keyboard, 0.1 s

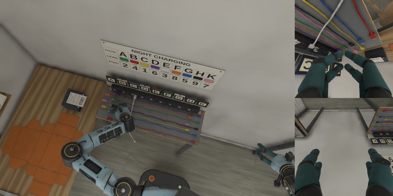R 552 998 93, 16 82 55, -96 0 28, 112, tips 19 -66 131, 19 66 131, -19 66 131, -19 -66 131. L -171 1280 388, -30 73 61, -87 5 -49, 2, tips 18 9 131, 19 -9 130, -19 -9 130, -19 9 130. Base. Camera 2227, 0 94 33, 100 0 0

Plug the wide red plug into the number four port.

L> a7 f2 s4 k1 q4 l1
